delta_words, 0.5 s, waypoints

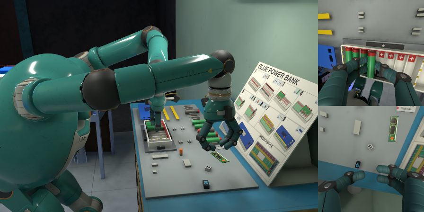R 155 381 745, 2 100 -2, 90 -1 43, 22, tips 0 -21 130, 12 19 131, -12 19 131. L -20 433 1048, -5 96 26, 13 27 -96, 13, tips 0 16 145, 12 -14 146, -12 -14 146. Base. Camera 481, -1 32 95, 100 2 0

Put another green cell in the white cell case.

R near 1 open 1t500500500i500501500m500501500 L right 10 up 14 away 6 tipnear 2 open 7t500503500i500496500m500496500 B500501500
